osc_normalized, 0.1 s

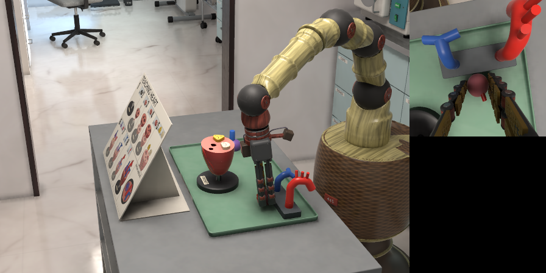R 695 163 42, -11 8 -99, 52 85 1, 41. Base. Camera 1688 1173 870, -56 -71 -42, -79 62 -1

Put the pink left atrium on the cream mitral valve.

[0.002, -0.021, 0.129, 0.000, -0.001, 0.062, 0.50, 0.000, 0.000, 0.000]
